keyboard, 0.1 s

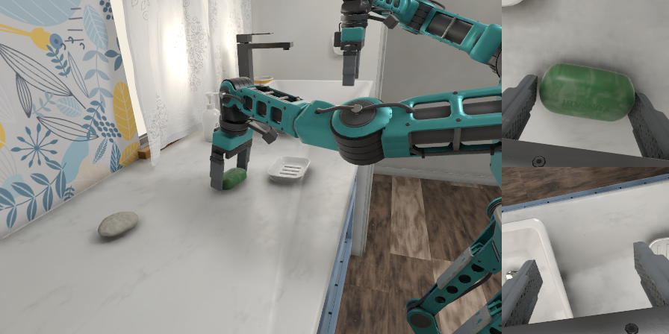R 255 159 893, 0 100 0, -37 0 -93, 94. L -72 347 730, -17 98 12, -55 1 -84, 94. Camera 371, -2 41 91, 100 6 0

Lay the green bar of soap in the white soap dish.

L> x40
